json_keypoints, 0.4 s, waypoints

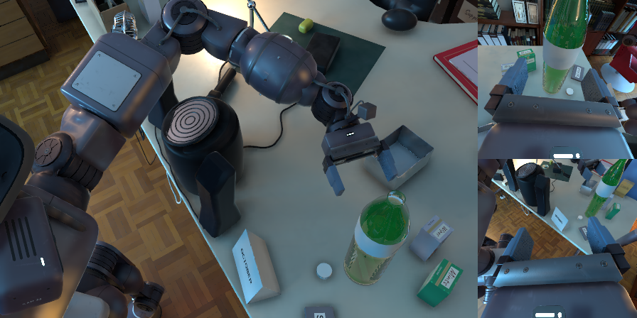R 533 -73 350, 8 95 -30, 97 -1 23, 94. L 781 362 231, 50 -84 -20, -86 -51 -1, 94. Camera 714 -82 946, -21 51 -83, 96 26 -8
{"right": {"points": [522.5, -186.7, 386.2, 477.2, -71.9, 337.0, 588.1, -73.4, 363.4]}, "left": {"points": [720.5, 462.6, 254.6, 732.0, 332.5, 230.1, 829.9, 391.0, 231.1]}}

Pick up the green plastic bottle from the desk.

{"right": {"points": [522.6, -186.5, 386.1, 477.2, -71.7, 336.9, 588.1, -73.2, 363.3]}, "left": {"points": [741.6, 410.3, 219.1, 753.1, 280.2, 194.5, 851.0, 338.7, 195.5]}}
